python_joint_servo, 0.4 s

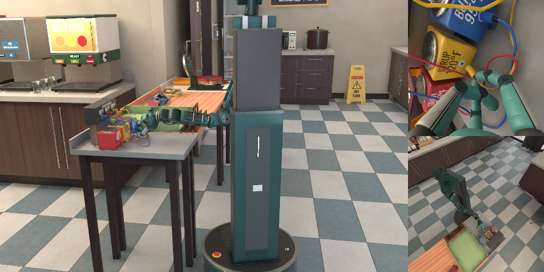R joints -94 14 88 121 32 57, 140 578 41, 28 66 -70, -28 -64 -71, 16, tips 0 29 104, 7 4 149, -10 6 151. Torso joints 657. Base. Camera -1859 407 645, 95 -9 -30, -10 -99 -2
arm.servo_j([-1.636, 0.250, 1.542, 2.111, 0.556, 0.996])
arm.gripper.move(0.016)
arm.move_thumb(0.000, 0.029, 0.104)
arm.move_index(0.007, 0.004, 0.149)
arm.move_middle(-0.010, 0.006, 0.151)
torso.move(0.657)
base.move(0.000, 0.000, 0.000)

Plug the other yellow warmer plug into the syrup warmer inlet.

arm.servo_j([-1.575, 0.210, 1.533, 2.106, 0.346, 1.012])
arm.gripper.move(0.001)
arm.move_index(-0.002, -0.001, 0.143)
arm.move_middle(-0.001, 0.001, 0.147)
